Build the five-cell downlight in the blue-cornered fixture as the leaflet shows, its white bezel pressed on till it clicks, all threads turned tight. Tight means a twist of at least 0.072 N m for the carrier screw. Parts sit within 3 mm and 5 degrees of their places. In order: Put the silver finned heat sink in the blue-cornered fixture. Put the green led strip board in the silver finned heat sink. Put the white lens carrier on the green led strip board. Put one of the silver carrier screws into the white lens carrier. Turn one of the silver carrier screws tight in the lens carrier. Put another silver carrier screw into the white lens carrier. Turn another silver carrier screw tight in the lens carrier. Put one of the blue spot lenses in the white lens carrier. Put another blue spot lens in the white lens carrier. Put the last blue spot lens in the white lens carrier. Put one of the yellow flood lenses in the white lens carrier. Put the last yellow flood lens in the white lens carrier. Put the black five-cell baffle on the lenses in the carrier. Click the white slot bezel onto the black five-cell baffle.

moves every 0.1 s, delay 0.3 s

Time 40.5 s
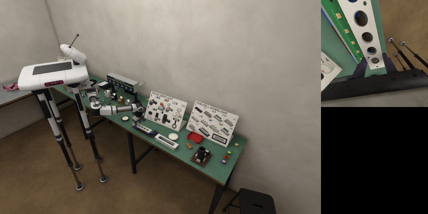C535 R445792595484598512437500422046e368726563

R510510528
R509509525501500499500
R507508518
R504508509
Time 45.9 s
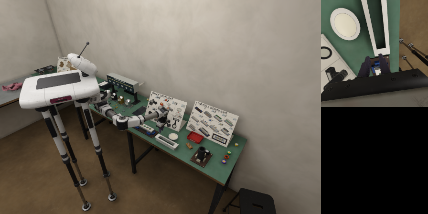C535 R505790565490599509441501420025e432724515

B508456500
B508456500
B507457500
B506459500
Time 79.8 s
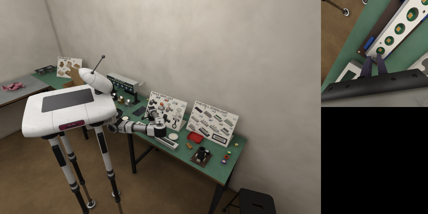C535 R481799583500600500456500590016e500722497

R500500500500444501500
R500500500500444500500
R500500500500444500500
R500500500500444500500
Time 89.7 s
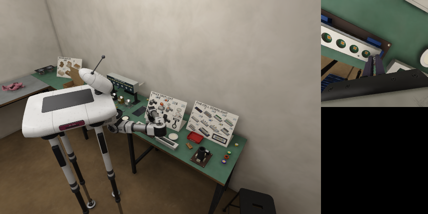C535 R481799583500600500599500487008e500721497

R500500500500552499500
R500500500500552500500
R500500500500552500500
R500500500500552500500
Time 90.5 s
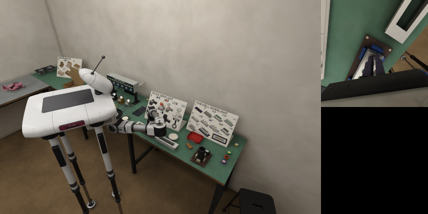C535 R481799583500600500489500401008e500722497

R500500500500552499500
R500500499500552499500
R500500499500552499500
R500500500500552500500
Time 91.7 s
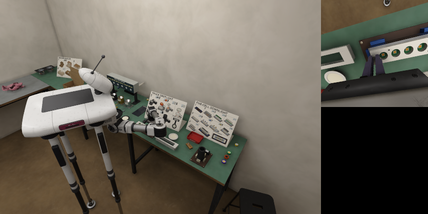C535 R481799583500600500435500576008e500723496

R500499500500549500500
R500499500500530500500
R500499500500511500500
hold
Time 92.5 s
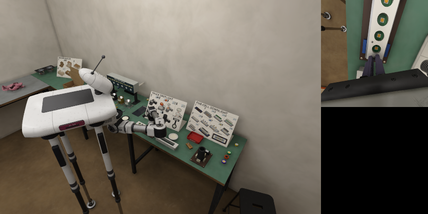C535 R481799583500600500523500597008e500723496

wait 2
R500498500500522500500
R500498500500544500500e500503499
R500499500500552499500
R500499501500549499500
R500499501500531500500
hold
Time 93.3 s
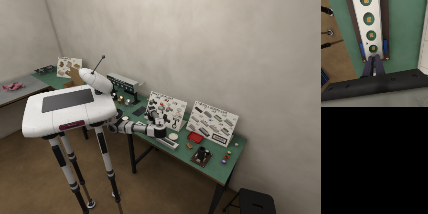C535 R481799583500600500568500573008e500724496

hold
hold
hold
R500499500500500500510
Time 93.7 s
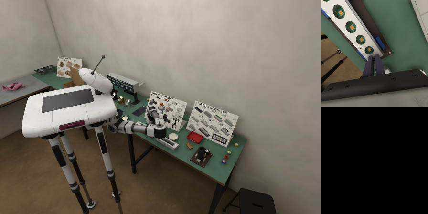C535 R481799583500600500585500553008e500724496

hold
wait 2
R501495499500499500508
R504484497500497500500
R515477493500490500500
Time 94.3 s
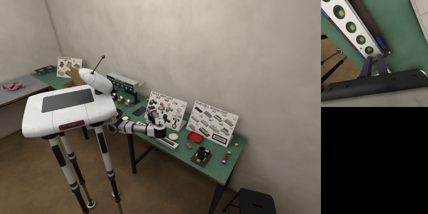C535 R481799583500600500585500553018e500724496

R530476486500480500500
R541482481500472501500
R545490478500469500500e490504477
R546497478500468500500
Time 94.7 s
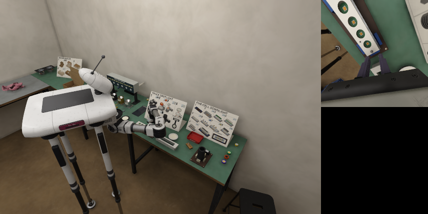C535 R488790580500600500575500566026e498720491

R547501477499467500500
R547501477499467500500
R547500477500467500500
R548500478500467499500
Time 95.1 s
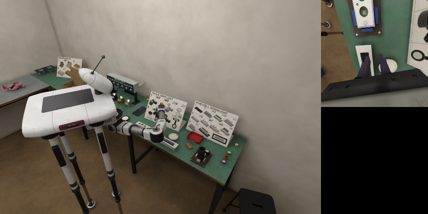C535 R508788571499600499537501593026e494722482

R549501478500467499500
R549501479500467500500
R549501479500467500500
R549501479500467499500
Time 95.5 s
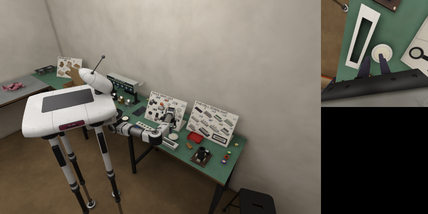C535 R528788561500600500489500599026e492724478

R549502479500467499500
R545502480500470500500
R538503483500475500500
R528503488500481499500
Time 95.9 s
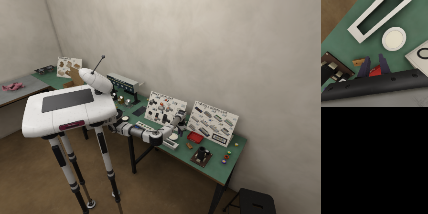C535 R550789551500600500444500583026e494726480

R518502493500487499500
R510501497500493500500
hold
hold
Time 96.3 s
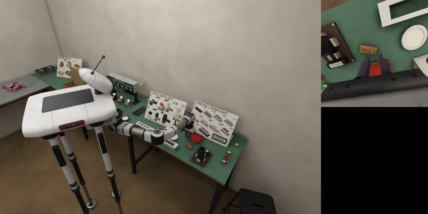C535 R562790546500600500422500563026e496727484

R500500500
hold
hold
hold
hold
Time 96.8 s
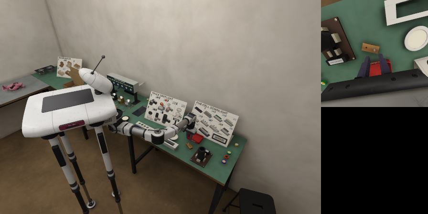C535 R563790545500600500421500561026e496728485

hold
hold
R500501500
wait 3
R500516501
R499532501
R499535500
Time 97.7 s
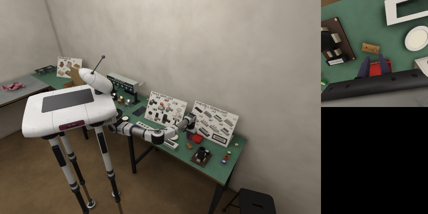C535 R563790545500600500421500561026e496728485

R500527500
R500519500
R500513500500499499500
R500507500
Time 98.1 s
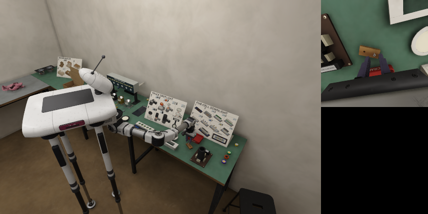C535 R563803546499600500421500561026e496734486

hold
hold
R500500500500500500475
hold
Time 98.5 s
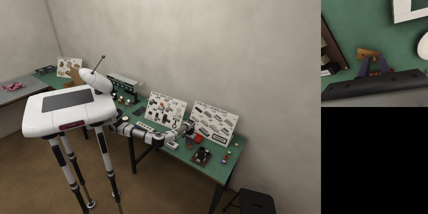C535 R563807546500600500420500560026e496736486

hold
hold
hold
hold
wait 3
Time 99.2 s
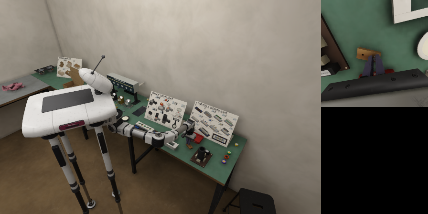C535 R563807546500600500420500560008e496736486

hold
R500495500
R500489500
R499485500
R496482502500499500500
R483478510500493500500e497492493
R468475518500488501500
R458477523500484501500
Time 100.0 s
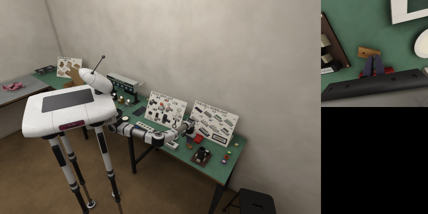C535 R563802546500600500420500560008e496733485

R455480525500483500500
R453487526500482501500
R452492526500482501500
R451495527500482501500
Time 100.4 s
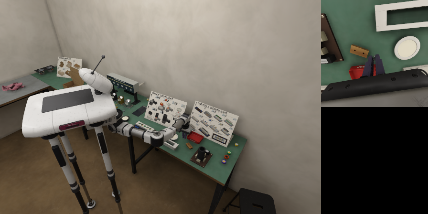C535 R549792554501600500410501544008e494728481

R451497527500482501500
R451497526500482501500
R452496526500482501500
R452495526500482501500
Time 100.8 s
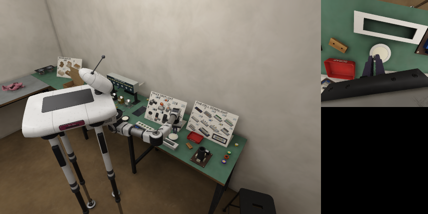C535 R528788565501600500402501519008e494726481

R452495526500482500500
R452497526500482500500
R451498526500482501500e510503525
R451499526500482501500
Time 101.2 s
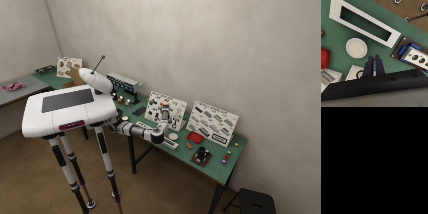C535 R507786576500600500400500491008e497724487

R452499526500482501500
R452499526500482501500
R452500526501482501500
R452500526501482500500
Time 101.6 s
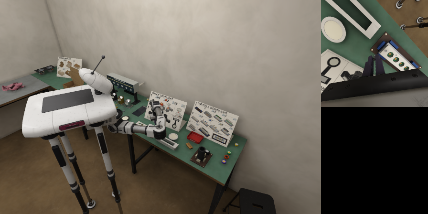C535 R486786587501600500406500465008e501724500

R452499526500482500500
R451501526500482500500
R453503525500483501500
R461505520500486501500
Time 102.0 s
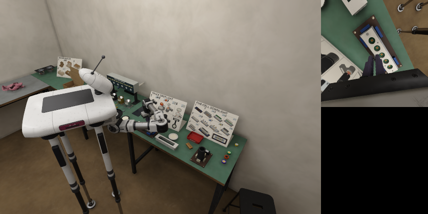C535 R465785598501600500419500441008e504723519

R470506515500490500500
R480505510500493500500
R488503506500496501500
R495502503
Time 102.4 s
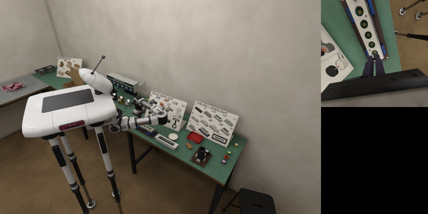C535 R447787608500600499435500424008e503724539

hold
R500500500
hold
hold
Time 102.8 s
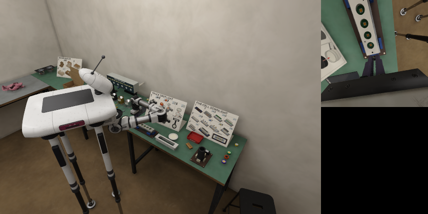C535 R442788610500600499439499421008e502724542

R502507502
R503514504501499500500
R503514503
R502510501
R501507501
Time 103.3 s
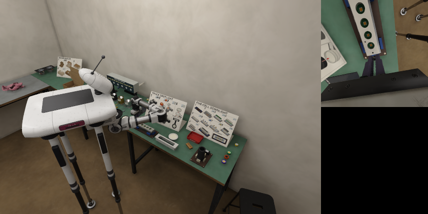C535 R443791611499600500439500420008e502726543

R500506501
R500505500
R500505500
R500505500
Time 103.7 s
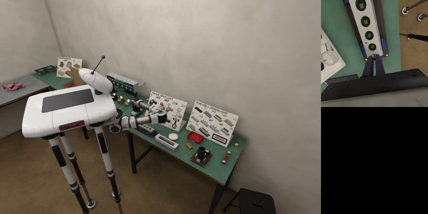C535 R443795611499600500440500420008e502728543

R500506500
R501507499
R501507499
hold
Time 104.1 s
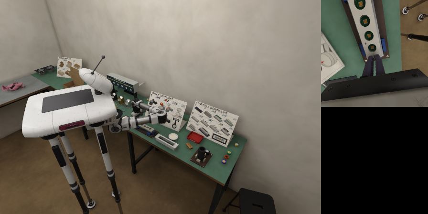C535 R443797611500600500440500420008e502729543

hold
hold
hold
R500499499500504500500e501503501
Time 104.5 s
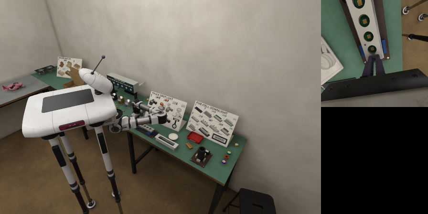C535 R443799611499600500440500420008e502730543

R500499499500521500500e500505499
R500499500500540500500
R500499500500549499500
R500499500500550499500
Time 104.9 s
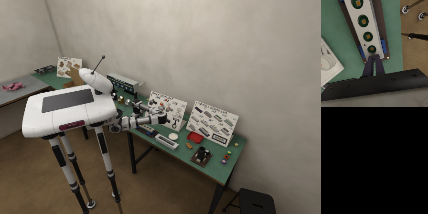C535 R443799611499600500430500429008e502731542

R500499499500550500500
R500499500500551500500e501505499
R500499500500551500500
R500499500500551500500
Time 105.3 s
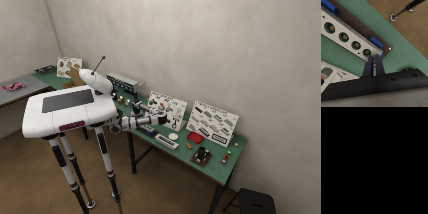C535 R443799611500600500400500495008e502731542

R500499499500551500500
R500499499500550500500e500504499
R500499500500550499500
R500499500500551499500
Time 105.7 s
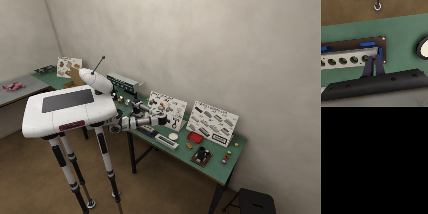C535 R443799611499600500424499566008e502733542

R500499500500551500500
R501499499500551500500e500508498
R501499499500550500500
R501499499500547500510
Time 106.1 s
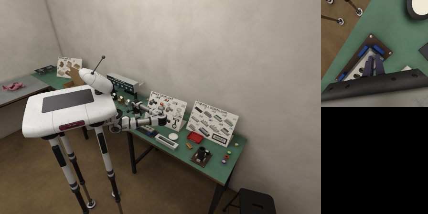C535 R443799611500600500490500600008e502735542

R500499499500530500508
hold
hold
R500500500
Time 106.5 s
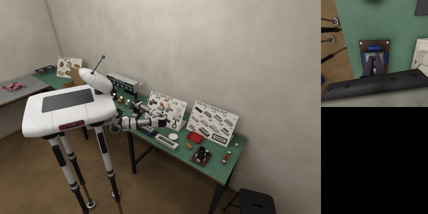C535 R443799611499600501551500586009e502737542

hold
hold
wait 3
R500501500500477500500
R500502500500454500500
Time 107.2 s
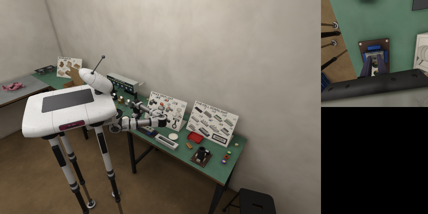C535 R443799611500600500551500586016e502737542

R500501500500445500500
R500500500500445500500
R500500500500445500500e499497502
R500500500500444500500
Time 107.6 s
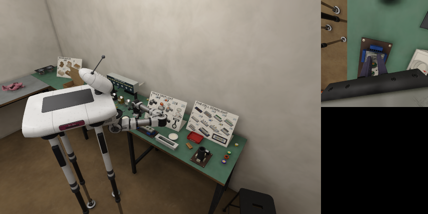C535 R443799611500600500500500600016e502735542

R501500500500444500500
R500500500500444500500
R500500500500444500500
R500500500500444500500
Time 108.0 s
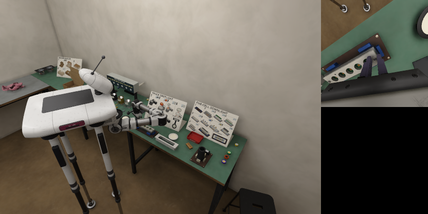C535 R443799611500600500426500567016e502733542

R500500500500445500500e501499500
R500500500500445500500
R500500500500444500500
R500500500500444500500
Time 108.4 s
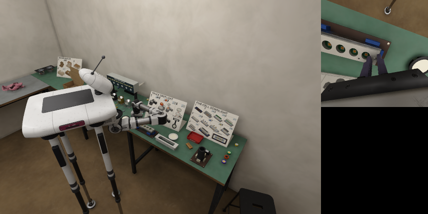C535 R443799611500600500400500490016e502732543

R500500500500444500500
R500500500500444500500e499499501
R500500500499445500500
R501500500499445500500
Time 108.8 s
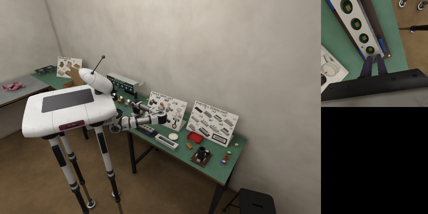C535 R443799611500600500440500420016e502729543

R501500500500444500500
R500500500500444501500
R500500500500444500500
R500500500500445500500
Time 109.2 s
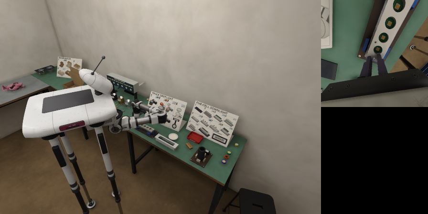C535 R443799611500600500519500402016e502728543

R500500500500445500500
R500500500500444500500
R500500500499444500500e501501500
R500500500499444500500
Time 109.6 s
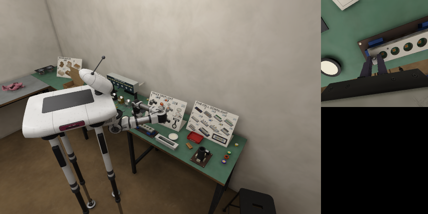C535 R443799611500600501585500448016e502727543

R500500500500444500500
R500500500500448500484
R500500500500468500500
R500500500500488500500
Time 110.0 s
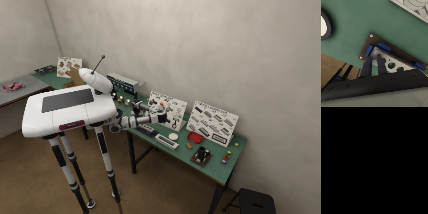C535 R443799611500600500596500529016e502727543

hold
hold
hold
R500500500500504500500
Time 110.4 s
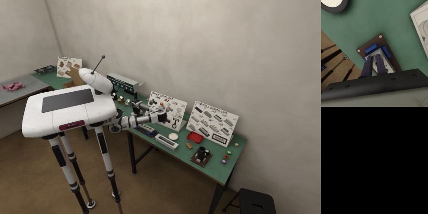C535 R443799611500600500583500555009e502726543

R500500500500524500500
R500500500500544500500
R500500500500554500500e500504500
R500500500500556500500
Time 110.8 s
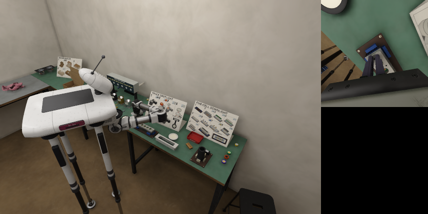C535 R443799611500600500591500542008e502726543

R500500500500556500500
R500500500500555500500
R500500500500555500500
R501500500500556500500e501504498
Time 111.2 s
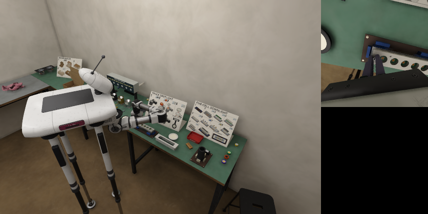C535 R443799611499600500593501463008e502727543

R501500500500556500500
R501500499500556500500
R501500499500556499500
R500500499500556500500
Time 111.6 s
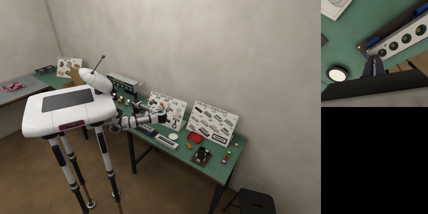C535 R443799611499600500535501406008e502728543

R500500499500556500500e501505498
R501500499500556500500
R501500499499556500500
R501500499499556500500
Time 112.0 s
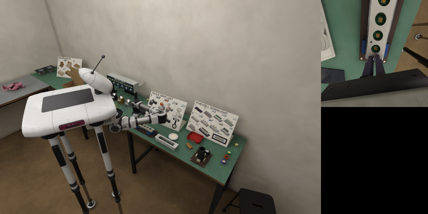C535 R443799611499600501454500411008e502730543

R500500499500556499500e500506501
R500500499500556499500
R500500499500556500500
R500500499500556500500
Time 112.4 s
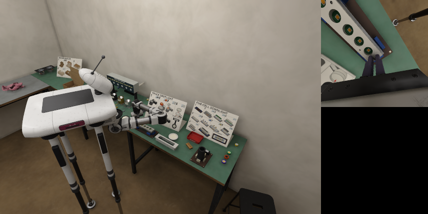C535 R443799611500600501403500474008e502731543

R500500499500555500500
R500500499500555500500
R500500499500556500500
R500500499500556500500
